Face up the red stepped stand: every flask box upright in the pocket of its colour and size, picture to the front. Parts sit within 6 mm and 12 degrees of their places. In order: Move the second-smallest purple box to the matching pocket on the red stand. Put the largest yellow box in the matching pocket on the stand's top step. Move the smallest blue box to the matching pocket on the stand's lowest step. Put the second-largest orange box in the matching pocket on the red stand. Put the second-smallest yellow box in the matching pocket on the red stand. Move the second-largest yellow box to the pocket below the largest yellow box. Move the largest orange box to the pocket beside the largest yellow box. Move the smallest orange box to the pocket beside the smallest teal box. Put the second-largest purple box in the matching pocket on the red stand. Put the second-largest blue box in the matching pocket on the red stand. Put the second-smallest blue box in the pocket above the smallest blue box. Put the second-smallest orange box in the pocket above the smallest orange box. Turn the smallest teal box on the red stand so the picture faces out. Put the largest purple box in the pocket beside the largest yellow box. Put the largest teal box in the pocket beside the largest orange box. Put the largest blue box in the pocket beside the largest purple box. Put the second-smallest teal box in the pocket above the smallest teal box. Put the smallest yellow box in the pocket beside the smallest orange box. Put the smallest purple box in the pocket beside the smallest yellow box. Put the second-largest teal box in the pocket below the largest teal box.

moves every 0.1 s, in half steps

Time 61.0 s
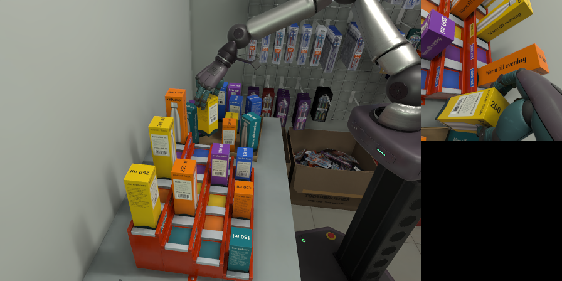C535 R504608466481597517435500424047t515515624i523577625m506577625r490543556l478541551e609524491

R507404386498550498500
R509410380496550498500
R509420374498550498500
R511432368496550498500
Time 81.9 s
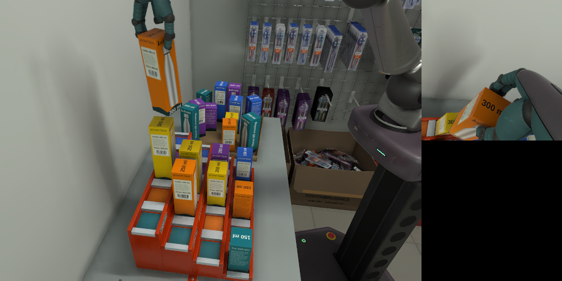C535 R476540401499600498416500554047t515515624i523577626m506577625r490543556l478542551e584513415

R479528376504436498500
R479548394504442498500e478526488
R483578420504452500500e486514500
R485608442502460500500e492504510
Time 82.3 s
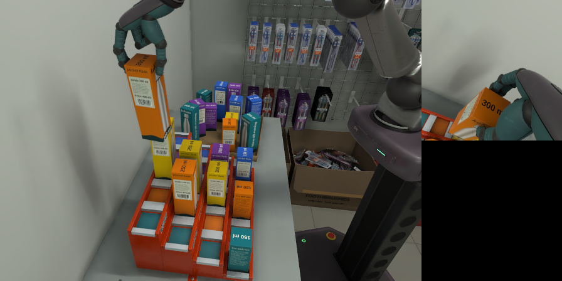C535 R473549383500600500403500524047t515515624i523577626m506577626r490543556l478542551e581517412

R490630466502472500500
R494638484500480500500
R498644500
R500640508
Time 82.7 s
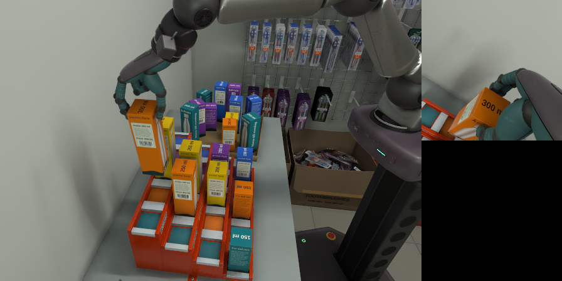C535 R471573380500600501401500512047t515515624i523577626m506577626r490543556l478542551e581516414

R500626512
R502602514
R502564512
hold
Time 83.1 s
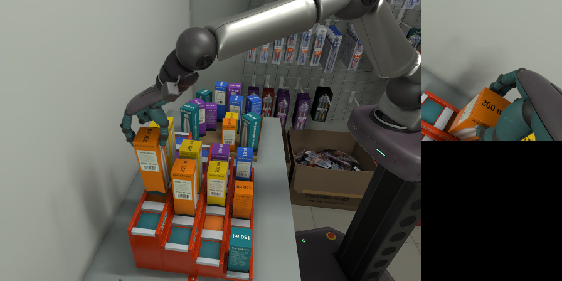C535 R471589381500600501401500512047t515515624i523577626m506577626r490543556l478542551e579518414

R502506504
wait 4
R502496504
hold
hold
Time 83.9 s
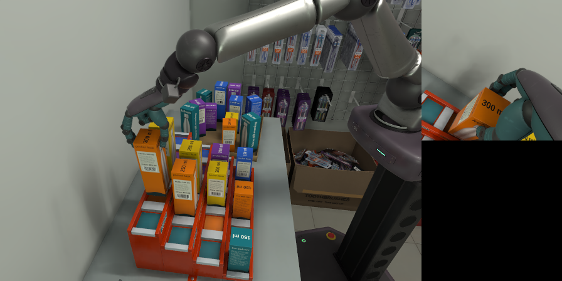C535 R471589382500600501401500512047t515515624i523577626m506577626r490543556l478542551e579518414

hold
R502498500
R502500498
R502504496
hold
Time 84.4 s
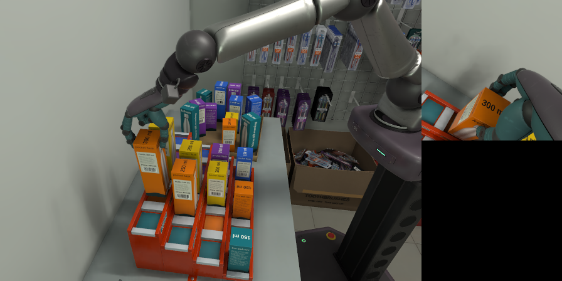C535 R471590381500600501401500512047t515515624i523577626m506577626r490543556l478542551e579518414

R502504498
R502508500
R502514500t500520496i500491498
R502514496
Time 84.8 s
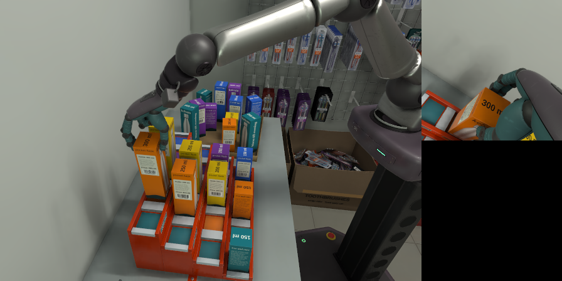C535 R471592381500600501401500512047t515515624i524577625m506577626r490543556l478542551e578519413

R502510492
R502506498494498502500
R504504508490498502500
R506506524482500504500
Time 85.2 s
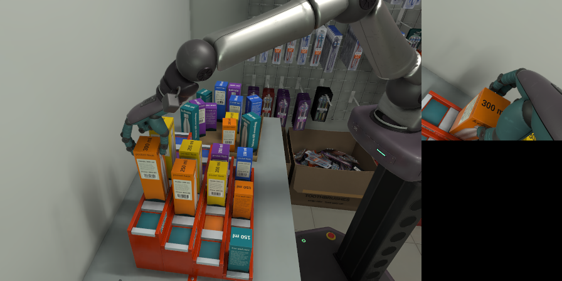C535 R471593380500600499401500512047t514515624i524577625m507577626r490543556l478542551e578519414

R506506532480500504500
R506506532480500504500
R506506526482500502500
R504504518
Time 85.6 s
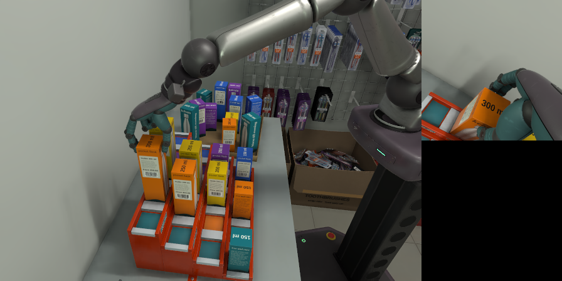C535 R471595384498599488401499512047t514515624i524577625m507577626r490543556l478542551e579517420

Rt502520497i499491499
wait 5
R502500502
hold
hold
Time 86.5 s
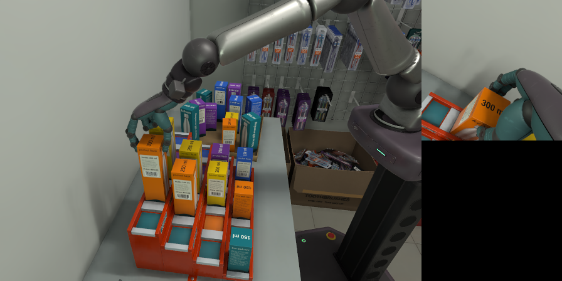C535 R471595385498599485401500512047t515515624i524577625m507577625r490543556l478542551e579516422

Rt501510499i500495500m500495499
Rt499500500i500499500m500499500
R504498502t500498500i500502500m500502500
R506492502t500497500i500504500m500504500
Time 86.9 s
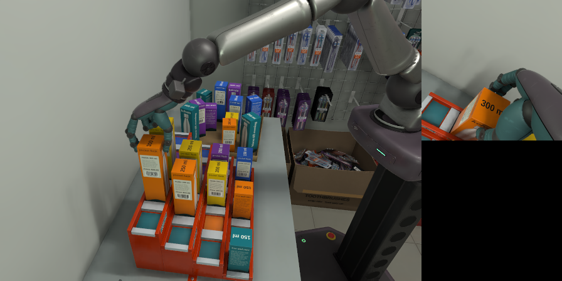C535 R471595385498599485401500512051t515512624i524578626m507579626r490543556l478542551e579516422

R506476502500496500500t500491500i500511500m500511500r500499502l500499501
R506456502502490500500t500490500i499511500m500512500r500497503l501498505
R512440504504482500500t500494500m500508500r500499505l500499503
R526436504506474500500r500499503l501498505
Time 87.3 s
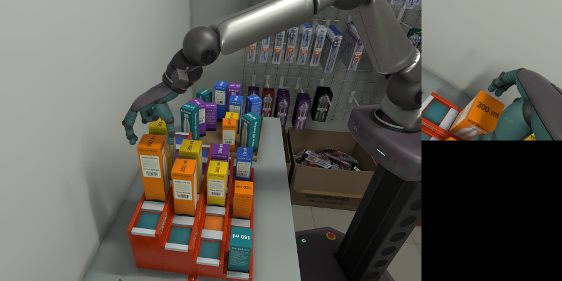C535 R473589385499599487400500506072t514503624i524590626m507590626r490541560l478540554e581515423

R546444506510464500500r500500502l501499504e528472546
R564460509512456500500r500500502l501499504
R582484511514448502500r500500502
R592502513514444502500m500499500r500500502
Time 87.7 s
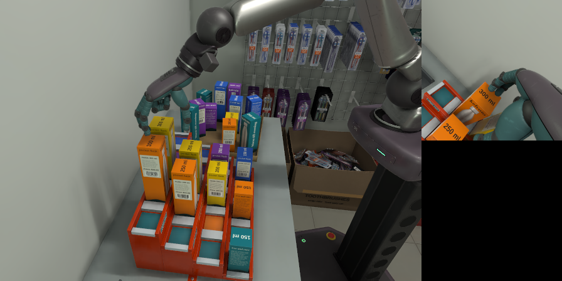C535 R483583387501600494402500480072t514503624i523590626m507590626r490541563l479539559e587509432

R600524513516440504500r500500502l500500501
R604544515516436506500r500500502
R604564517516432508500r500500502
R602580521516432510500
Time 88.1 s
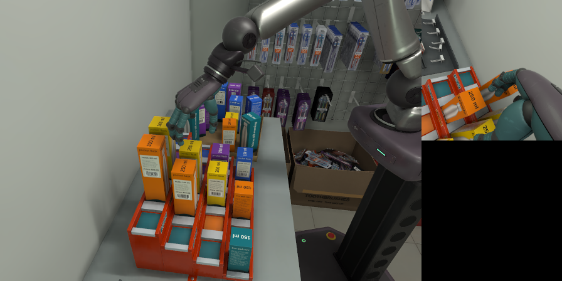C535 R500591389497600503416499446071t514503624i523590626m507590626r490541565l478539560e594505442

R598594523514432510500
R596604523514432512500
R590610523512432512500
R586612523510436514500
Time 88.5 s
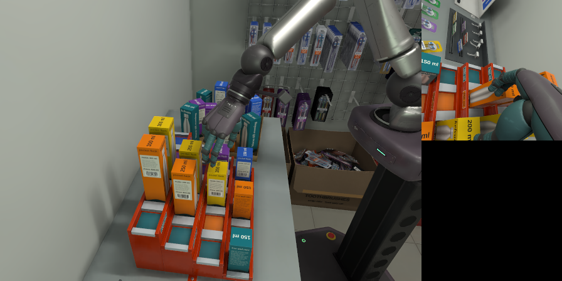C535 R515608393488599509443500418071t514503624i523590626m507590626r490541565l478539560e595508457

R580610523508440514500
R574608521506444514500
R566602519504450512500
R558594517504456510500
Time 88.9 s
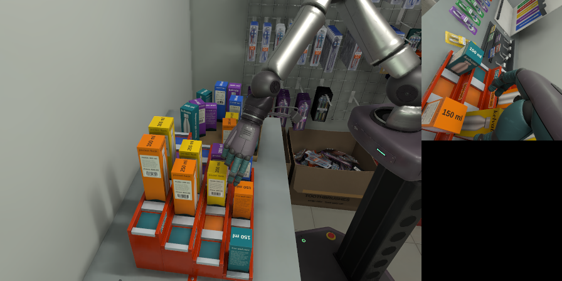C535 R526626397477597507472500404071t514503624i523590626m507590626r490541565l478539560e590520471

R546578514502464508500
R536562510502472506500
R522540506500482504500
hold
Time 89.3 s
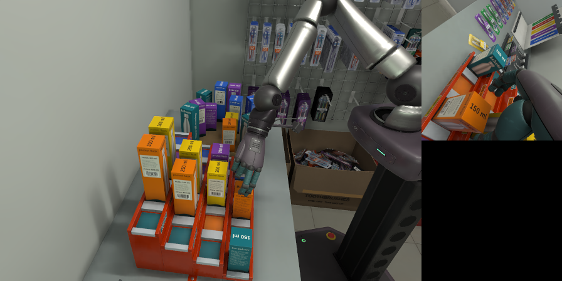C535 R531636398473596503487500401071t514503624i523590626m507590626r490541565l478539560e587530479

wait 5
R502498500
hold
hold
R502516500t501505500i500496500m500495500
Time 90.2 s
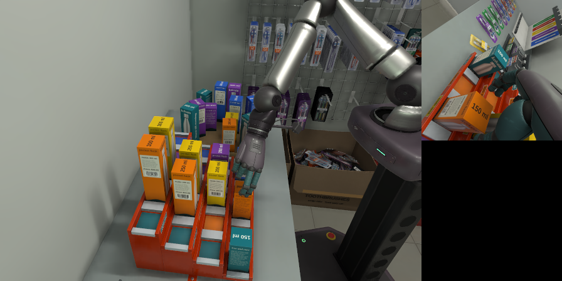C535 R531637398473596503487500401071t514504624i523590626m507589626r490541565l478539560e587531480

R502536500
R500554500t500505500i500496500m500495500
R500556498t500504500i500496500m500495500
R502544500t500504500i500496500m500495500
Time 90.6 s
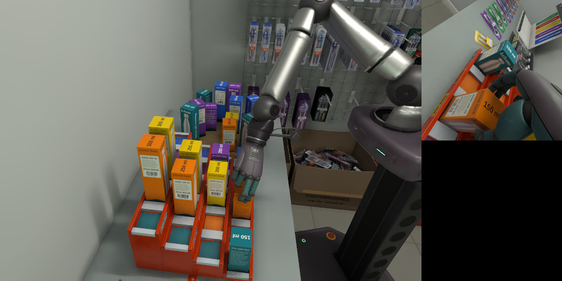C535 R531645398473596503487500401058t515510624i523584626m507582626r490541565l478539560e583535479

R502526500t500504500i500496500m500495500
R502512500t500504500i500495500m500494500
Rt500504500i500495500m500494500
Rt500499500i500495500m500499500
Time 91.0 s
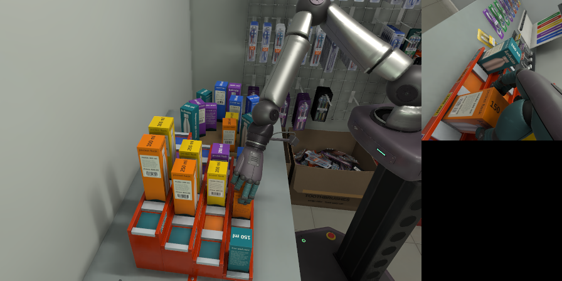C535 R531647398473596503488500401050t515512624i523578626m507577626r490541565l478539560e582537478

Ri500495500
Rt500501500i500499500m500498499
R502498500t501509500i500498500m500495499l500500499
R502492500t501517498i500495499m499492498r500500497l501500497
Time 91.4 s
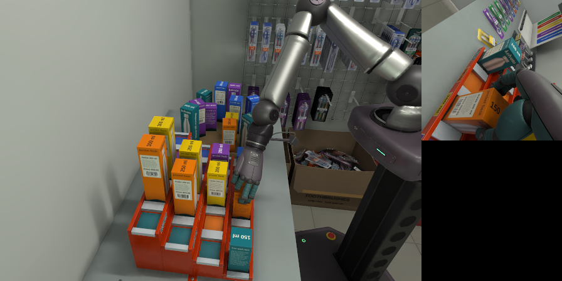C535 R531647398473596503487500401049t515512625i524577626m507576625r490541565l478539559e582537478

R502482500t502521497i499491498m499490497
R502466500t501519497r500500497l501501497
R502452500t501520497i499490498m500488497r500500497l501500498
R502452500l500500498
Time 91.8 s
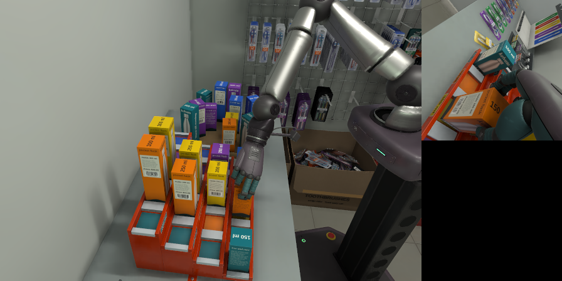C535 R531642398473596503487500401047t515514624i523576625m506576625r490541561l479539555e584535479

R504462500r500500497l500500498
R502478500
Rm500490498r500501497l500501498
hold
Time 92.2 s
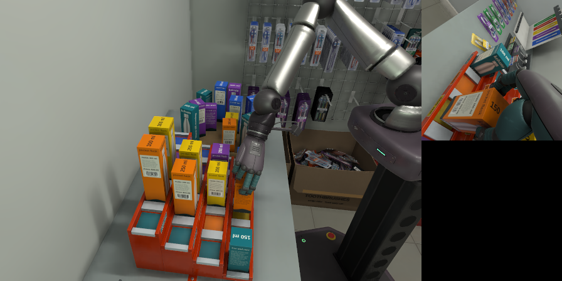C535 R531639398473596503487500401047t515514625i523576625m507576625r490541558l479540553e586532480

hold
Rt500520497m499489497r499501498l500501499
hold
R504496496500504502500
R506496490502514502500
R512490482502528502500
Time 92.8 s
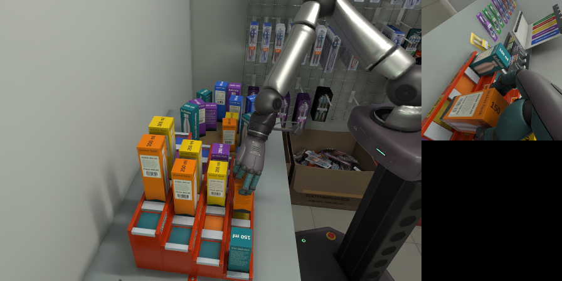C535 R531638398473596504485500401047t515514625i523576625m506576626r490542556l478541552e586530477

R514480472502542504500
R514466466502552504500
R510452464504556506500
R506446466504556506500
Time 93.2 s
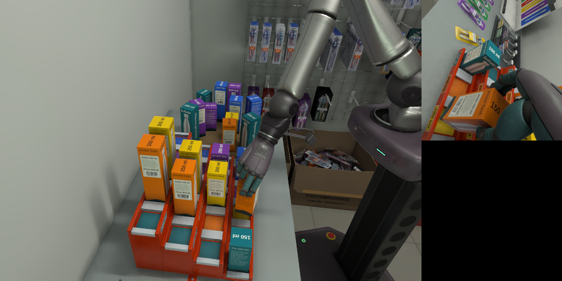C535 R534635393474596513460501408047t515514625i523576625m506576626r490542556l478541552e588511450

R504446468504552506500
R502452472502548506500
R502458472502544504500
R500468474502542504500
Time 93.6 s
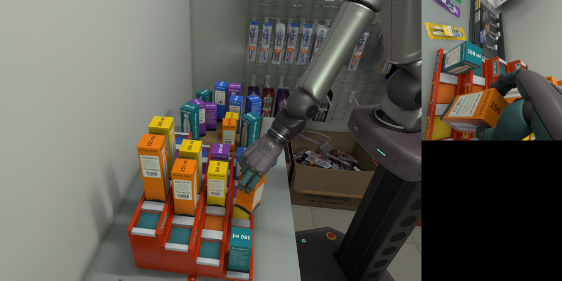C535 R534627388476595521435501424047t515514625i523576625m506576626r490542556l478541552e600500422

R498480472504540502500
R496488474504540502500
R496496474504542502500
R494510474504544502500
